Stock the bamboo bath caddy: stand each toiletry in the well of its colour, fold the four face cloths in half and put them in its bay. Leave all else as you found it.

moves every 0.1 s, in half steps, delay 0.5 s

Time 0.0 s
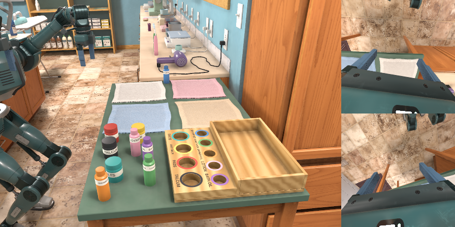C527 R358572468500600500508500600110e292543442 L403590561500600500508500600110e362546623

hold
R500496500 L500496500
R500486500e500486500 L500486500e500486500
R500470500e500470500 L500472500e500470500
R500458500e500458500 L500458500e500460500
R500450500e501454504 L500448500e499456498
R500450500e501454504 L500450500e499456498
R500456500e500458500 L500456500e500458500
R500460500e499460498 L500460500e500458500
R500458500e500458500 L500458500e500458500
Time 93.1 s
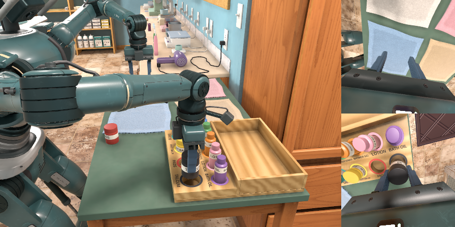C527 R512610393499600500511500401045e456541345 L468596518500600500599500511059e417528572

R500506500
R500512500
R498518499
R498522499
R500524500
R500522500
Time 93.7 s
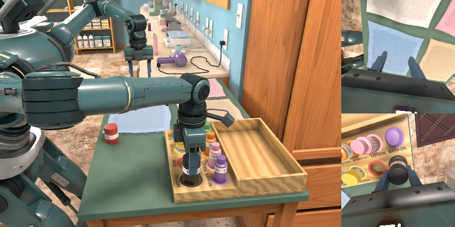C527 R513611393500600500511500401045e457542345 L468596518500600500599500511059e417528572

R500518500
R500516500
hold
R500502500
hold
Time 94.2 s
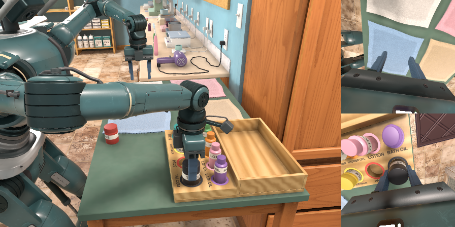C527 R512616393500600500511500401045e457544345 L468596518500600500599500511059e417528572

hold
R500500500500500500510
hold
hold
hold
hold
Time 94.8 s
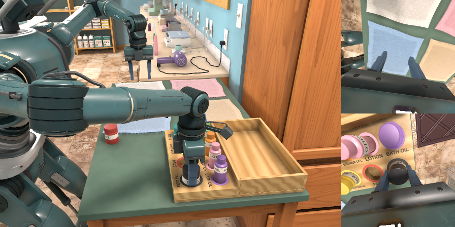C527 R512619393500600500511500401045e458545346 L468596518500600500599500511059e417528572

hold
R500488500
R500472500
R499452502
R492442508
R470454530
R446476549500500500503e494478501
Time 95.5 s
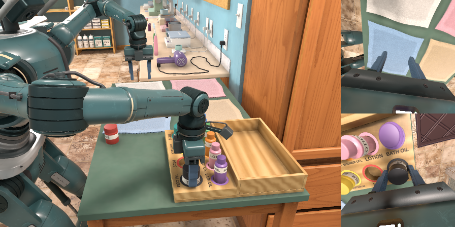C527 R512620393500600500511500401055e458545346 L468596518500600500599500511059e417528572

R434494560e499480506
R431500565
R429504566
R429504566
R429502566
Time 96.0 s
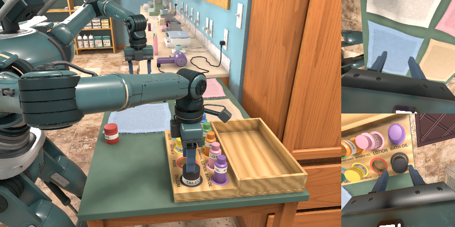C527 R510608396500600500511500401055e456541345 L468596518500600500599500511059e417528572

R431502565500500502503
R430502563e519482539
R430504563e521480545
R429504564e522482552
R429502566500500502503e524482560
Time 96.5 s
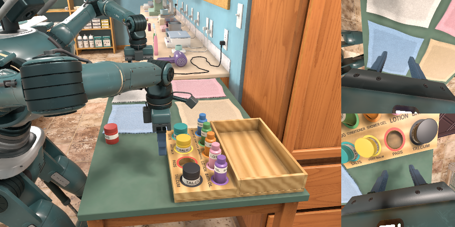C527 R491608413501600499511499401058e457537348 L468596518500600500599500511059e417527572

R431502565
R431502565
R430504563
R432504561
R439504555
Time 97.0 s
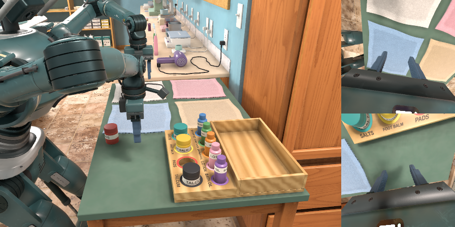C527 R470609432500600499511499401064e464531363 L468596518500600500599500511059e417528572

R449506547502500500503
R470514530
R488520511
hold
R500504500
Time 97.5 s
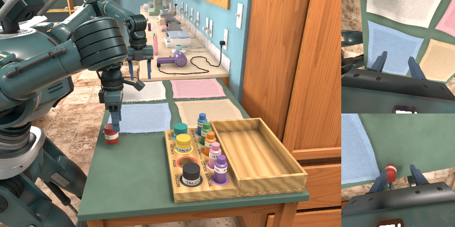C527 R453610448500600499511499401064e469528380 L468596518500600500599500511059e417528572

hold
hold
hold
hold
R502510500
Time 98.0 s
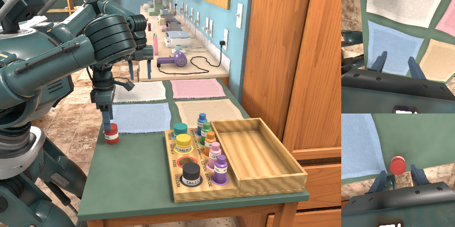C527 R446613455500600500511500401067e470529390 L468596518500600500599500511059e417528572

R504522499
R502534500
R500540500
R500534500
R500524500e503506512
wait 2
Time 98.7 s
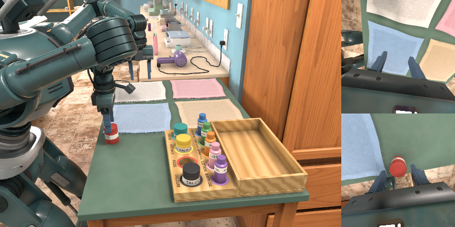C527 R447616455500600500511500401067e471530390 L468596518500600500599500511059e417528572

R500500500
hold
R500500500500500500496
hold
R500500500500500500496
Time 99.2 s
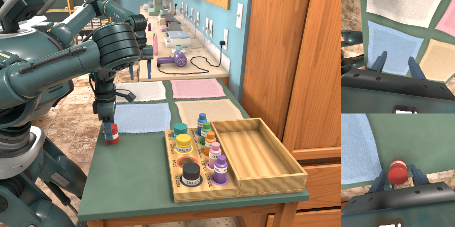C527 R447623455500600500511500401067e472533393 L468596518500600500599500511059e417527572

hold
R500500500500500500496
hold
R500500500500500500496
hold
R500500500500500500496
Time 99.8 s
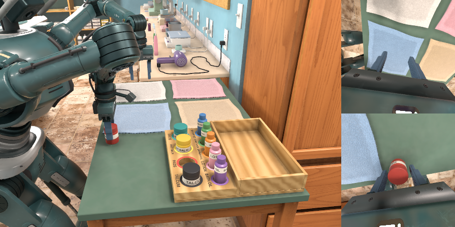C527 R447623455500600500511500401060e472533393 L468596518500600500599500511059e417527572

hold
R500500500500500500496
hold
R500500500500500500496
hold
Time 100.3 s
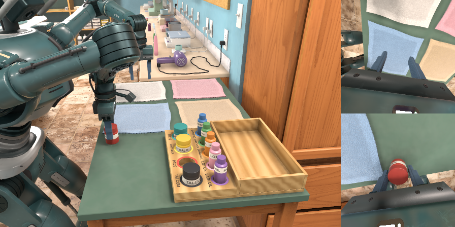C527 R447623455500600500511500401048e472533393 L468596518500600500599500511059e417527572

R500500500500500500496
hold
R500500500500500500505
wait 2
R500486500
R502470500
R502450500
R507438494
R528448471
R549468448
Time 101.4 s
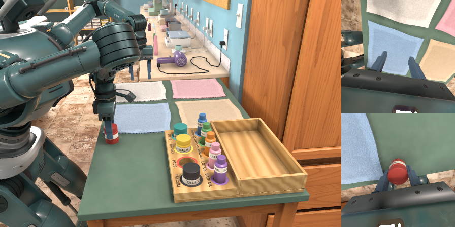C527 R447623455500600500511500401045e472533393 L468596518500600500599500511059e417527572

R563486434
R566496429
R568500429
R568502431
R568502429
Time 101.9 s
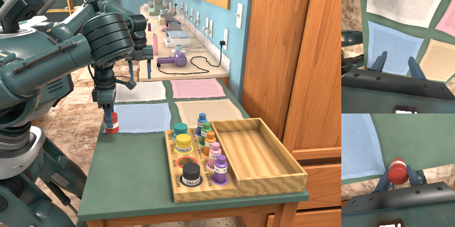C527 R449610452500600500511500401045e470528385 L467596518500600500599500511059e417527572

R568500429e470514439
R566500429e469510448
R569500433
R574500438
R580500449
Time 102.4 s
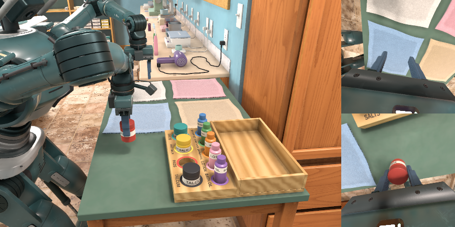C527 R469609432500600501511501401045e462533358 L468596518500600500599500511059e417528572

R587500470
R592500489
R587500503
R572502508
R545510506
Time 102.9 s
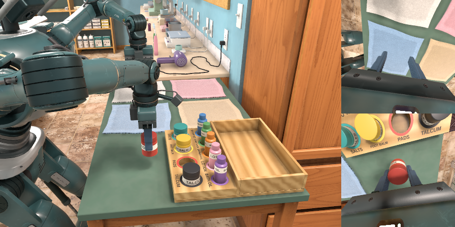C527 R488609414500600500511501401045e456537347 L468596518500600500599500511059e417528572

R519516504
R504512501
hold
hold
R500500500
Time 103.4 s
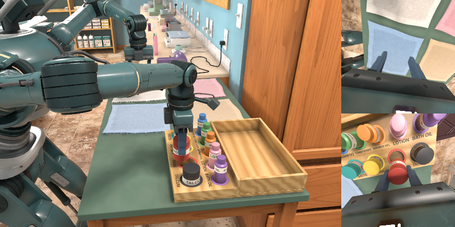C527 R508609411499600500511500401045e462539354 L468596518500600500599500511059e417528572

hold
R500504500
R500510500
R500516500e503502503
R500520500e503500505
R498522500
R498522500
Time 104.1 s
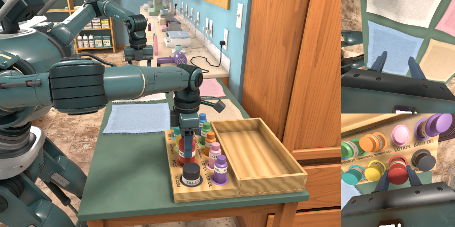C527 R510611412500600500511500401045e463540355 L468596518500600500599500511059e417528572

R500520500
R500518500
R500512500
R500506500
hold
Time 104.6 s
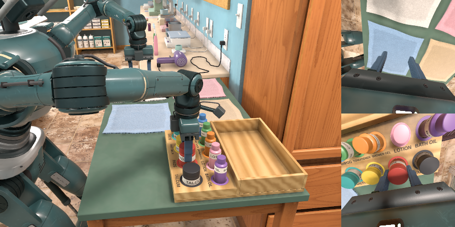C527 R510615412500600500511500401045e464541356 L468596518500600500599500511059e417528572

hold
R500500500500500500511
hold
hold
hold
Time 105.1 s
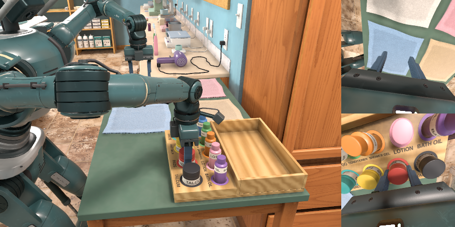C527 R510619412500600500511500401045e465543356 L468596518500600500599500511059e417528572

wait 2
R500494500 L500500500500504500500
R500486500 L500500500500510500500
R500476500 L500500500500518500500
R500468500 L500500500500526500500e501496498
R500462500 L500500500500532500500
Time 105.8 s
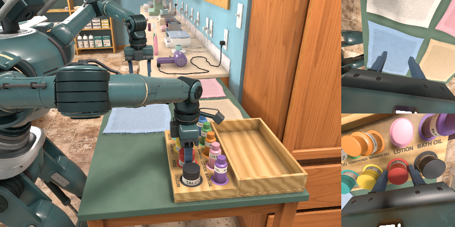C527 R510619412500600500511500401056e465543356 L468596518500600500599500511059e417528572

R500460500 L500500500500536500500
R500458502 L500500500500536500500
R499462504500498500500 L500500502500536500500
R493474512500492500500 L499502502500536500500
R486488520500484500500 L499506502500536500500
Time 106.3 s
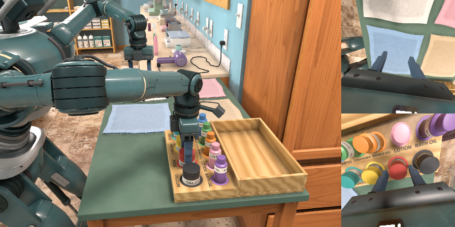C527 R510613412500600500511500401056e463540355 L468596518500600500600500492059e417527572

R483498524500482500500 L499508502500536500500
R482502527500480500500 L499508502500536500500
R480504527500480500500 L499506502500534500500
R480504527502480500500 L499506502500534500500
R480504527502480500500 L499508502498536499500e495504503
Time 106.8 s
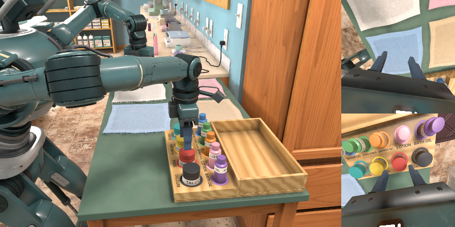C527 R509605413500600500515500401056e463537355 L467596518500600500592500462059e417529573

R480502527500480500500 L499508502498536499500
R480502527500480502500 L499506504500536500500
R482502527502482501500 L497508505500536500500
R482502527502482500500 L499508502500536500500
R480502527500480500500 L499508502500536498500
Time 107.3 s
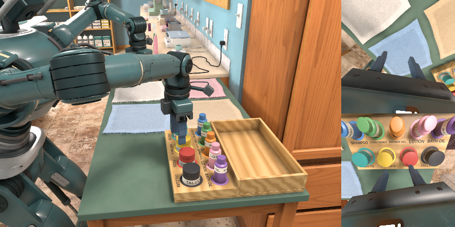C527 R503605421500600501535501406056e464537358 L467598519500600499572499431059e417532574

R480502527500480500500 L499508504500536498500
R480502527500480500500e506494517 L499508502498534500500
R480502527502480500500e504490516 L499506502500534500500
R480502527502480500500e506496515 L499506504500536498500
R480502527502480500500 L497508503500536498500
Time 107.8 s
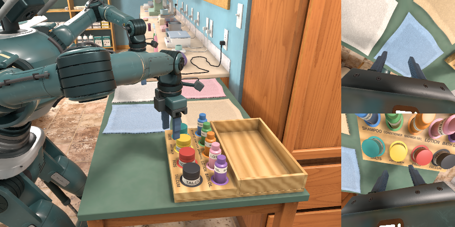C527 R499606428500600502550501413056e465537361 L467600519500600499548499412059e416534575

R480502527500480500500 L499508502500536500500
R482502527500482500500 L499508502500536500500
R482502527500480500500 L499506502498536500500
R480502527502480500500 L497506503498536499500e494502501
R480502527502480500500 L499508504500536498500
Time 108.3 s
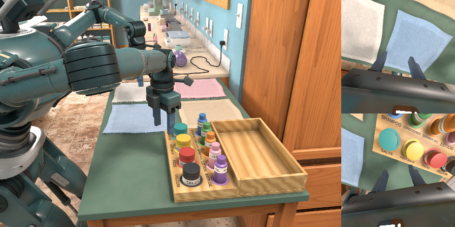C527 R493606435500600502566502424056e467536365 L466602520501600498516498401059e416536576

R480502527502480500500 L499508504500536498500
R482502527500480500500 L499508504500536500500
R482504527500482500500 L497508503500536500500
R482502527502482500500 L499506502500534498500
R480502527502480500500 L499506502500534498500
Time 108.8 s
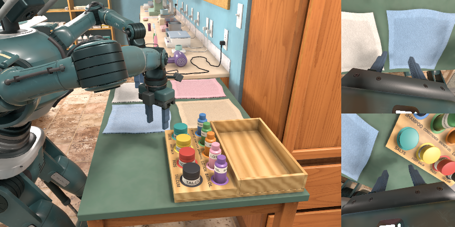C527 R488607443500600503578502438056e469536370 L466604521500600497482497402059e415538577

R480502527502480500500 L499508502500536498500
R480502527502480500500 L499508504500536498500
R480502527500480500500 L499506504500536498500
R480502527500480500500 L497506503500536500500e497502503
R480502527502480500500 L497508503500536500497
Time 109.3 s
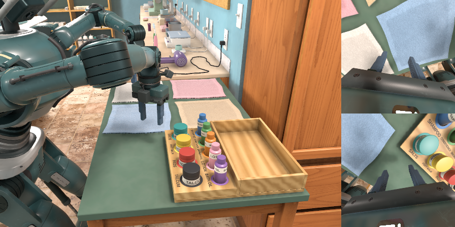C527 R482608451500600503589502455056e471537376 L465606522500600497448497415059e414540578

R480502527501480498500 L499508502500536498497
R482502527501482498500 L499508502498534499500
R482502527500482500500 L499508504500534498500
R482504527500480500500 L499508504500536498500
R480504527502480500500e500496529 L499506502500536498500e496498501
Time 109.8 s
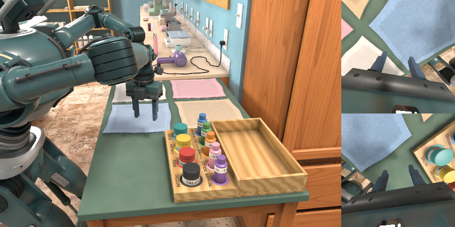C527 R477608458499600504596502471056e472538382 L465608523500600496424498435059e413541579

R480502529502480500500e500496527 L499506502500536498500
R480500527502480500500 L499508502500536498500
R481506525502482500500 L499512502500534498500
R486528520500486498500 L499530502500526500500
R491548512500490500500 L499548502500516500500
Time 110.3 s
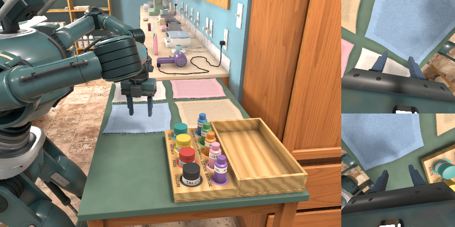C527 R471609466500600505600501491056e474538390 L464610524500600495406499467056e412543579

R495548505 L500546502500508500500
R498534500 L500532500
R500516500 L500516498
R500506500
hold
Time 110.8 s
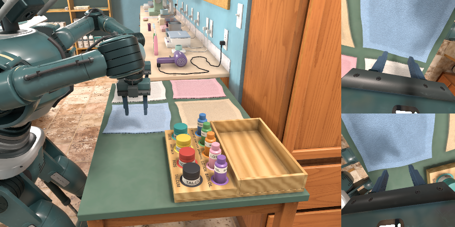C527 R467615472500600505600500506056e474541397 L464617524500600495400500493056e413546580

L500500500
R500502500 L500502500
R500510500 L500510502
R500520500500500500497 L500518502500500500497
R499528502 L500526502
R499532502 L499530502
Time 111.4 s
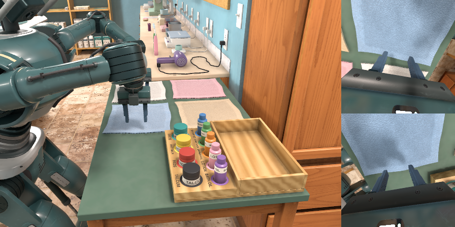C527 R467619472499600505600500506056e475544397 L464621524500600495400500494056e414547580

R499530502 L499528502
R500524500 L500522500
R500516500 L500516500e507498496
R500512500 L500512500
R500510500500500498497 L500508500
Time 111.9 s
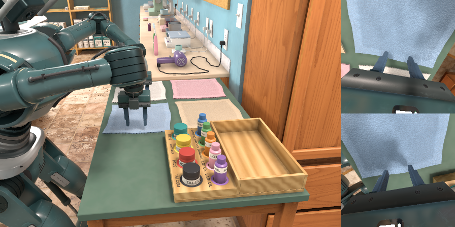C527 R467624472499600505600500506053e475546398 L464626525500600495400500494053e414548580

R500510500500500500509 L500510500
R500510500500500500490 L500510500
hold
hold
R500510500499500502508
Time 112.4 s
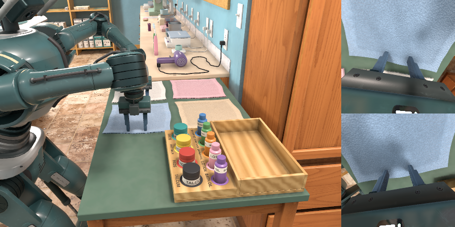C527 R467629472500600505600500506053e476549399 L463630525500600495400500494053e415549579

hold
hold
hold
R502506500 L500506500
R502504500500500500497 L500504500498500500496
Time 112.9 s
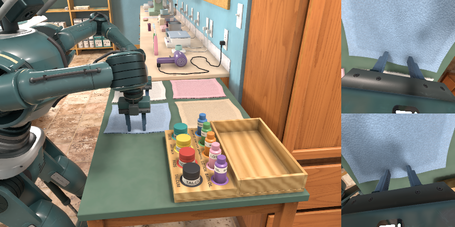C527 R467629473500600505600499506044e476549400 L463630525500600495400500494053e416549579

L500504500
hold
L500504500500500500497
hold
hold
R500504498500500500496 L500504500500500500497
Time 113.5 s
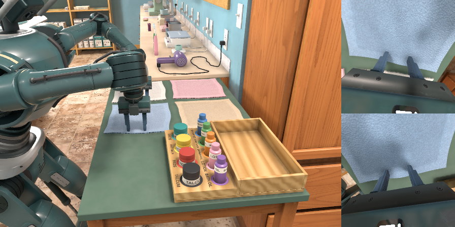C527 R467629473500600505600500506048e476549400 L463630525500600495400500494049e415549579

hold
hold
hold
R500504500500500502496 L500504500500500500496
hold
